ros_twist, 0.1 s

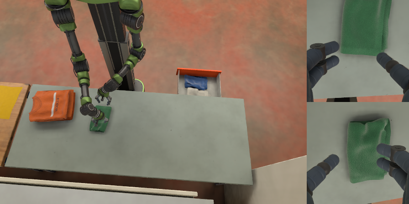R 595 -25 992, 4 -12 -99, 0 -99 12, 54, tips 0 -36 145, 12 35 147, -12 35 147. L 430 -28 993, 29 -12 -95, -3 -99 12, 54, tips 0 36 145, 12 -35 147, -12 -35 147. Base. Camera 1105 408 2599, -40 -2 -91, -8 100 2

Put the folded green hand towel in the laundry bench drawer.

right_twist: {linear: {x: -0.004, y: 0.013, z: 0.003}, angular: {x: 0.00, y: 0.00, z: 0.00}}
right_gripper: {position: 0.055}
right_thumb: {thumb_x: 0.000, thumb_y: 0.000, thumb_z: 0.000}
right_index: {index_x: 0.000, index_y: 0.000, index_z: 0.000}
right_middle: {middle_x: 0.000, middle_y: 0.000, middle_z: 0.000}
left_twist: {linear: {x: -0.004, y: 0.014, z: 0.002}, angular: {x: -0.02, y: -0.01, z: 0.00}}
left_gripper: {position: 0.055}
left_thumb: {thumb_x: 0.000, thumb_y: 0.000, thumb_z: 0.000}
left_index: {index_x: 0.000, index_y: 0.000, index_z: 0.000}
left_middle: {middle_x: 0.000, middle_y: 0.000, middle_z: 0.000}
cmd_vel: {linear: {x: -0.003, y: 0.007}, angular: {z: 0.00}}
